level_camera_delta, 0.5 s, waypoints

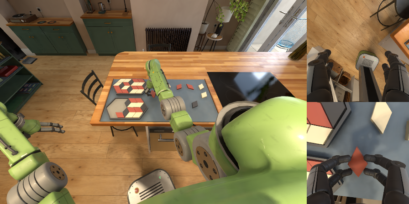R -2 661 583, 0 100 1, 98 0 20, 26, tips 18 -22 131, 18 20 131, -18 21 131, -18 -21 131. L -544 560 196, 0 100 0, 75 0 67, 126, tips 18 74 147, 18 -74 147, -18 -74 147, -18 74 147. Base. Head -25 53. Camera 714, 0 80 60, 100 0 0

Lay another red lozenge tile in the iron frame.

R393491434500465499485t500505498i500490495m500490495r500511495 L499500499500500500500 B500500500
